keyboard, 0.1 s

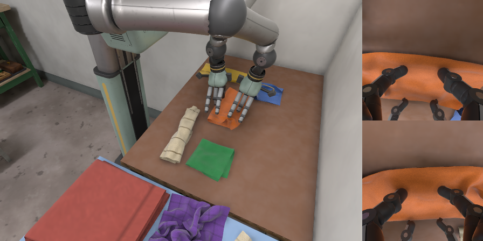R 246 598 700, -16 99 7, -45 -1 -89, 44, tips 0 -32 145, 23 103 129, 0 30 147, -23 102 129. L 163 599 743, 16 98 -8, 45 -1 89, 43, tips 0 31 145, 23 -102 129, 0 -30 147, -23 -103 129. Base. Camera 1429, -1 70 71, 100 2 0

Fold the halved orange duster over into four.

R> f3 x1 L> f3 w1
